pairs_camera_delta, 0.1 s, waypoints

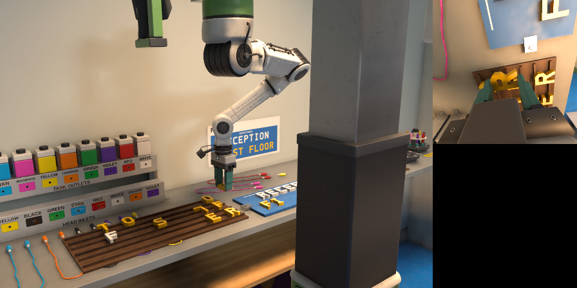R 27 153 1402, 2 97 23, 57 18 -80, 49. Base. Camera 1406, -2 -97 -23

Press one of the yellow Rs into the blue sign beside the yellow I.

position x=+92 y=-4 z=+6 rotation rx=+0.1 ry=-0.3 rz=-0.3 grip=-9 | base forward=+0 left=+1 turn_left=+0.0
